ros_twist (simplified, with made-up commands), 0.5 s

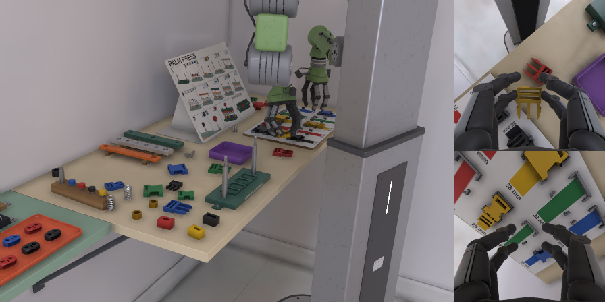R 423 -440 68, 0 0 -100, 93 -37 0, 42, tips 18 -29 147, 18 29 147, -18 29 147, -18 -29 146. L 287 -120 67, -35 14 -93, 38 93 -1, 29, tips 18 23 147, 18 -22 147, -18 -27 147, -18 27 147. Base. Camera -795 1172 657, 67 -64 -37, -68 -73 4

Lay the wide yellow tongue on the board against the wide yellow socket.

right_twist: {linear: {x: -0.001, y: -0.003, z: -0.001}, angular: {x: 0.00, y: 0.00, z: 0.00}}
right_gripper: {position: 0.042}
right_thumb: {thumb_x: 0.000, thumb_y: 0.000, thumb_z: 0.000}
right_index: {index_x: 0.000, index_y: 0.000, index_z: 0.000}
right_middle: {middle_x: 0.000, middle_y: 0.000, middle_z: 0.000}
right_ring: {ring_x: 0.000, ring_y: 0.000, ring_z: 0.000}
left_twist: {linear: {x: -0.001, y: -0.002, z: -0.001}, angular: {x: 0.00, y: 0.00, z: 0.00}}
left_gripper: {position: 0.029}
left_thumb: {thumb_x: 0.000, thumb_y: 0.000, thumb_z: 0.000}
left_index: {index_x: 0.000, index_y: 0.000, index_z: 0.000}
left_middle: {middle_x: 0.000, middle_y: 0.008, middle_z: -0.004}
left_ring: {ring_x: 0.000, ring_y: -0.008, ring_z: -0.004}
cmd_vel: {linear: {x: -0.009, y: -0.175}, angular: {z: 0.297}}
